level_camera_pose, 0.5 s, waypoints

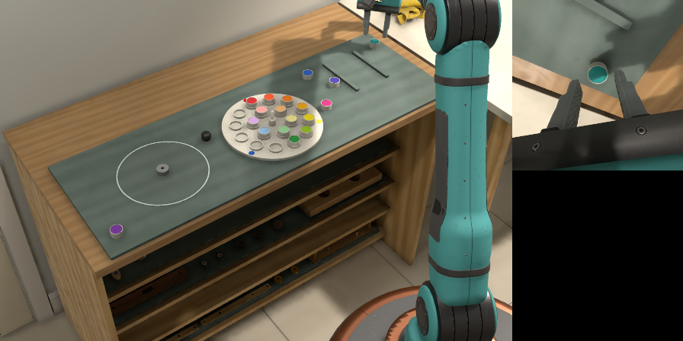R 308 1066 1661, 0 100 0, -96 0 28, 40. Camera 1123, -1 69 72, 100 2 0
R577766665500600500404500528040

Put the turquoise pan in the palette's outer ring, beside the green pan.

R577773665
